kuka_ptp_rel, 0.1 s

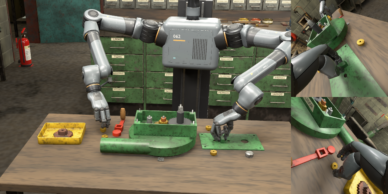R joints 79 95 -103 116 95 -22 -4, 545 -331 48, 0 0 -100, 82 57 0, 42, tips 17 18 123, 26 76 124, 6 76 124, -13 41 66. L joints 73 75 -88 107 118 -40 -49, 534 183 25, 0 2 -100, -18 98 2, 9, tips 16 -35 123, 25 -60 124, 6 -60 124, -14 -43 56. Torso joints 580. Base. Camera 1935 142 763, -91 -18 -38, -20 98 0

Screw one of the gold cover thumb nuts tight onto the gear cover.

R: PTP_REL {A1 -0.75, A2 -0.81, A3 -0.29, A4 -0.58, A5 -0.94, A6 0.93, A7 0.56}
R: GRIP(32.9)
R: SET_thumb({thumb_x 1.2, thumb_y 9.2, thumb_z -1.1})
R: SET_index({index_x -0.1, index_y -3.0, index_z 0.0})
R: SET_middle({middle_x 0.0, middle_y -4.0, middle_z -1.2})
L: PTP_REL {A1 0.69, A2 -0.08, A3 -0.21, A4 0.16, A5 -0.79, A6 -0.74, A7 1.20}
L: GRIP(0.0)
